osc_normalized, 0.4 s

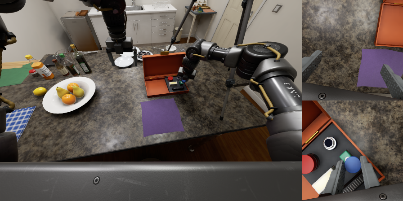R 697 -249 76, 34 -13 -93, -36 -93 0, 29. L 601 140 281, 0 0 -100, 0 -100 0, 110. Base. Head 0 54. Camera 125 0 601, 59 0 -81, 0 -100 0

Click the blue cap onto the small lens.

[0.218, 0.156, 0.009, 0.000, 0.000, 0.000, 1.00, 0.000, 0.000, 0.000, 0.000, 0.000, 0.000, -1.00, 0.000, 0.000, 0.000, 0.000, 0.000]
